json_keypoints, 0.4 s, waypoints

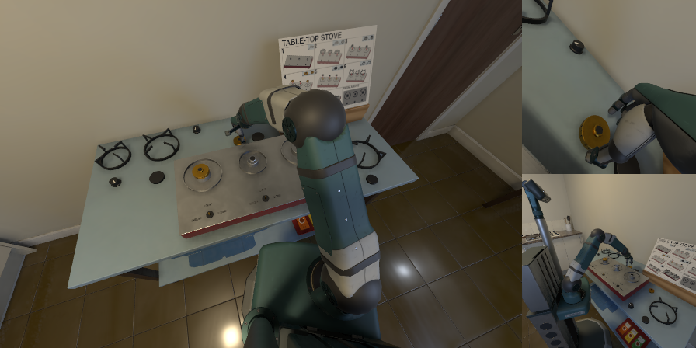R 595 367 37, 0 0 -100, 84 55 0, 47, tips 15 4 124, 15 89 125, 6 44 74. Base. Camera 9 183 658, 54 8 -84, 14 -99 0
{"arm": {"points": [594.3, 367.3, 156.7, 566.9, 348.8, 36.6, 622.7, 385.5, 36.8], "thumb": [15.1, 4.5, 124.4], "index": [14.8, 89.0, 125.5], "middle": [6.3, 43.7, 74.1]}, "base": [0.0, 0.0, 0.000]}

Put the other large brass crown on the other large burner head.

{"arm": {"points": [594.5, 367.6, 134.7, 567.1, 349.2, 14.7, 622.6, 385.7, 14.8], "thumb": [15.1, 3.7, 124.4], "index": [14.8, 89.6, 125.4], "middle": [6.3, 43.7, 74.2]}, "base": [0.1, 0.0, 0.000]}
